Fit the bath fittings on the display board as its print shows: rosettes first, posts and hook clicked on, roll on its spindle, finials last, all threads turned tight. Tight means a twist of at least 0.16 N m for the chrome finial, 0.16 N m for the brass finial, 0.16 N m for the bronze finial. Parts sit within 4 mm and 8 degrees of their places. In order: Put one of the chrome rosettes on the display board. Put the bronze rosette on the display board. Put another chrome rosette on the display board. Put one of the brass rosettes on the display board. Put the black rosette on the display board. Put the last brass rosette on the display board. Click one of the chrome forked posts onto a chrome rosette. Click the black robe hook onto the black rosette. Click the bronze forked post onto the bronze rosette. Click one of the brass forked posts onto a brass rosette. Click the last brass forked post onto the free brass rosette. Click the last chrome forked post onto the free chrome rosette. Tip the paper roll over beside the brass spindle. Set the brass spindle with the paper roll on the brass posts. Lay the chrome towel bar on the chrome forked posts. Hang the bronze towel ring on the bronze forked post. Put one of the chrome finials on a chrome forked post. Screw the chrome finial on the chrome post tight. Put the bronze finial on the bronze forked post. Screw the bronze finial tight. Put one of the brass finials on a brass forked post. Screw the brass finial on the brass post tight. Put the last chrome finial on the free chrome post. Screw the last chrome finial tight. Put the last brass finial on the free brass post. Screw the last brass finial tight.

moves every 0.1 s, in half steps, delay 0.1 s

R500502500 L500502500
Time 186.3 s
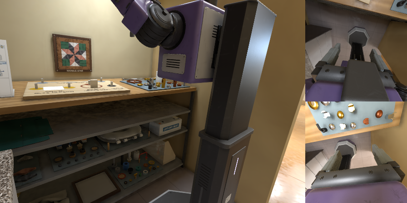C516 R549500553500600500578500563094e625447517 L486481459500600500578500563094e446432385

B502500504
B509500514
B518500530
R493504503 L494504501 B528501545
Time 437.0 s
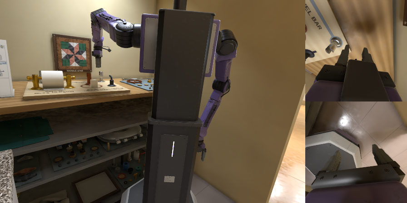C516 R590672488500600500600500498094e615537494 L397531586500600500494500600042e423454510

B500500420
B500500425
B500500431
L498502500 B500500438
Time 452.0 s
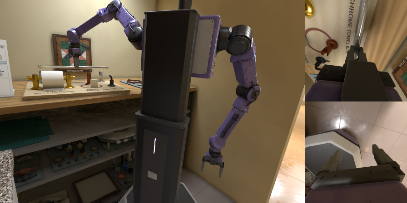C516 R605672457500600500590500456094e629537452 L366531534501600500444500583015e440438525

L488518488
L497512495
hold
hold
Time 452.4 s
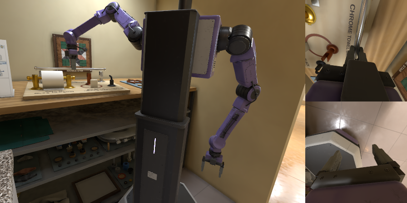C516 R605672457500600500590500456094e629537452 L364534533500600500444500583015e438440525

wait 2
L500502500
L500506500
L500510500
L500512500
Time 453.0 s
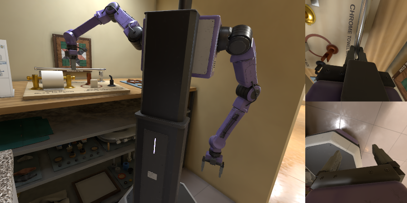C516 R605672457500600500590500456094e629537452 L364534533500600500444500583015e438440525

L500514500
L500514500
L500516500
L500516500
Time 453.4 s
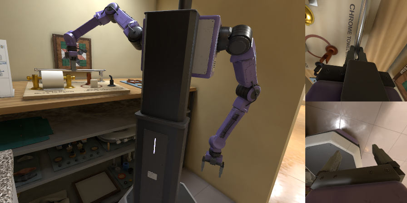C516 R605672457500600500590500456094e629537452 L364536533500600500444500583015e437441525

L500516498
L502516498
L502516498
L502516500
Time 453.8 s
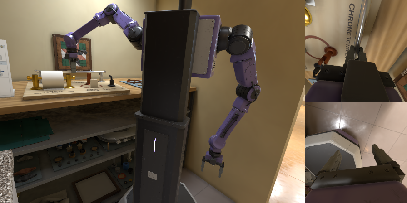C516 R605672457500600500590500456094e629537452 L364539533500600500444500583015e436442525

L500514500
L500514500
L500516500
hold
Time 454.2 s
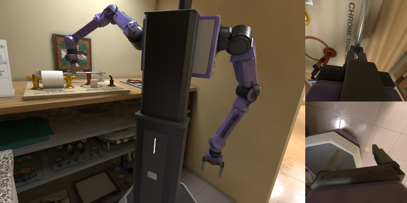C516 R605672457500600500590500456094e629537452 L364541533500600500444500583015e436443526

hold
L502504500500500500500
hold
hold
L500500500
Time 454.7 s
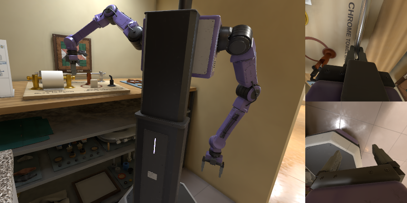C516 R605672457500600500590500456094e629537452 L364542533500600500444500583015e435444526

hold
hold
hold
hold
hold
L502502500500500500513
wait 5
L500500500
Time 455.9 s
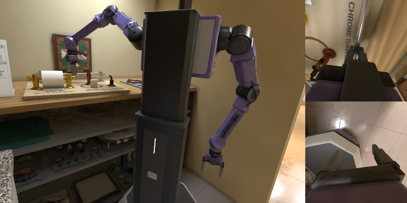C516 R605672457500600500590500456094e629537452 L364542533500600500444500583028e435444526

L500478498
L500452500
L509438505
L522440515500502500500
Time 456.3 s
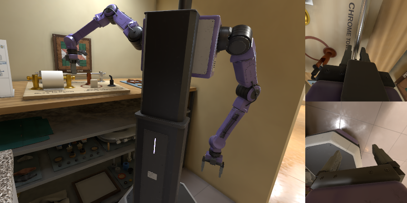C516 R605672457500600500590500456094e629537452 L364540533500600500444500583028e436442526

L552454534500510500500
L581470556500518500500
L604482576500524500500
L619490586500526500500
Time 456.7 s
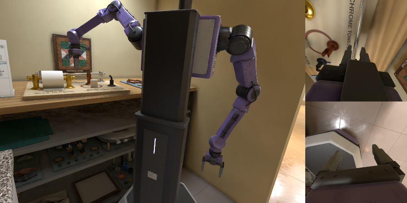C516 R605672457500600500590500456094e629537452 L370531537500600500447500585028e443436526

L624496589500528500500
L627500587500528500500
L626502589500528498500
L624502589500526498500e586486519
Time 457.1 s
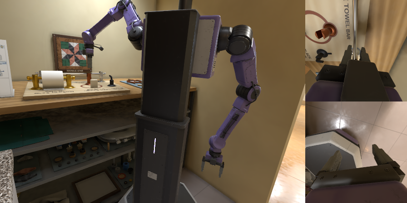C516 R605672457500600500590500456094e629537452 L389530551499600500461499592028e457430530

L624502589498526498500e585492516
L626502589500528500500
L626504589500528500500
L626502589500528500500
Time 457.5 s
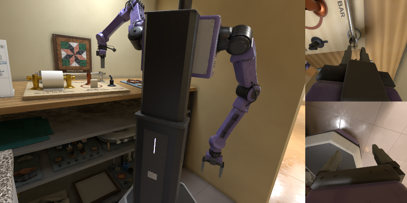C516 R605672457500600500590500456094e629537452 L412530567499600500477500597028e474428533

L624502589500526498500
L624502591500526498500
L624502591500526498500
L626502591500528498500e561518513
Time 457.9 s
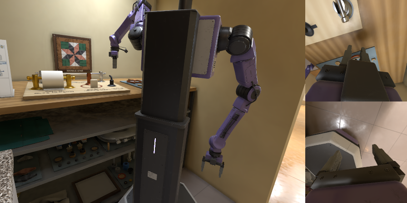C516 R605672457500600500590500456094e629537452 L429530579499600500489500599028e482428534

L626504589500528498500
L626508589500528500500
L624518589500530500500
L621528586500530500500
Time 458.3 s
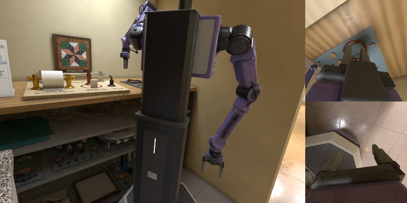C516 R605672457500600500590500456094e629537452 L451530596499600499506501600028e493433537

L603548572500524498500
L577566556
L546570533502506498500
L522562517
